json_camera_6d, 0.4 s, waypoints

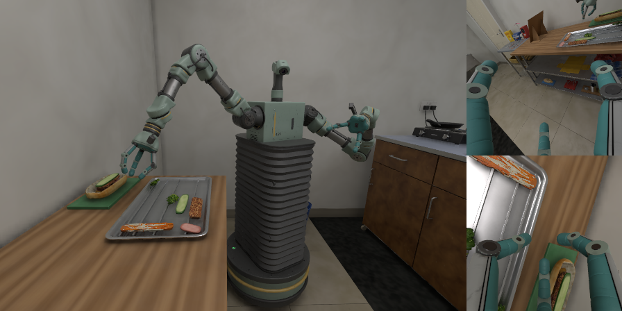R -348 59 777, -31 92 -25, -95 -31 4, 45, tips 0 -31 147, 26 15 146, -27 16 147. L 488 -96 951, -71 41 -56, -69 -30 66, 142, tips 0 82 147, 71 -41 147, -71 -41 147. Base. Camera 389, 1 -97 -24
{"right": {"position": [-0.348, 0.059, 0.777], "rotation": [0.036, -0.250, -0.968, -0.950, -0.308, 0.044], "gripper": 0.045, "thumb": [0.000, -0.031, 0.147], "index": [0.026, 0.015, 0.146], "middle": [-0.027, 0.016, 0.147]}, "left": {"position": [0.488, -0.096, 0.951], "rotation": [-0.106, -0.861, -0.497, -0.692, -0.295, 0.659], "gripper": 0.142, "thumb": [0.000, 0.082, 0.147], "index": [0.071, -0.041, 0.147], "middle": [-0.071, -0.041, 0.147]}, "base": [0.000, 0.000, 0.000]}

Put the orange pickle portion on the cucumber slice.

{"right": {"position": [-0.272, 0.095, 0.707], "rotation": [-0.369, -0.278, -0.887, -0.789, -0.410, 0.457], "gripper": 0.045, "thumb": [0.000, -0.031, 0.147], "index": [0.026, 0.015, 0.146], "middle": [-0.027, 0.016, 0.147]}, "left": {"position": [0.488, -0.096, 0.951], "rotation": [-0.106, -0.862, -0.496, -0.692, -0.294, 0.660], "gripper": 0.142, "thumb": [0.000, 0.082, 0.147], "index": [0.071, -0.041, 0.147], "middle": [-0.071, -0.041, 0.147]}, "base": [0.000, 0.000, 0.000]}
